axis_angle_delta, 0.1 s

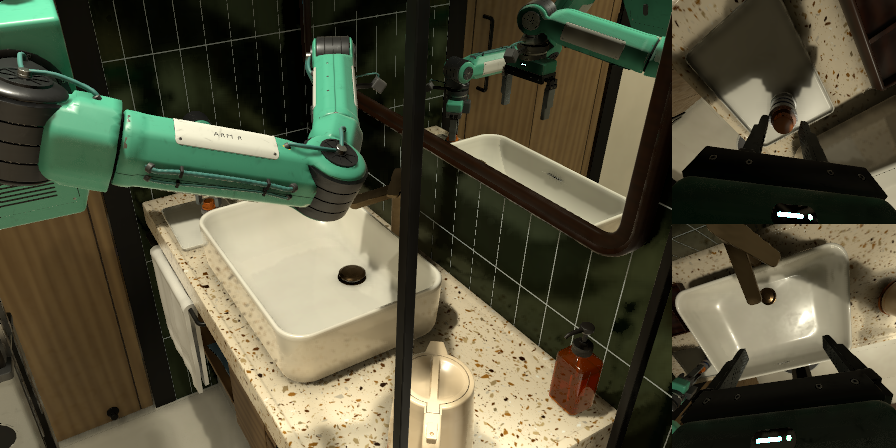R 607 45 1179, 0 0 -100, 0 -100 0, 110. L 414 467 911, 0 0 -100, 77 -64 0, 44. Base. Camera 138 -1040 1746, 33 78 -52, 91 -41 -3

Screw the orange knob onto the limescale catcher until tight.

right position: 0.0 0.0 0.0
left position: 0.1 -0.1 -0.1; rotation: 0.00 0.00 1.00 28.0
base: 0.0 0.0 0.0
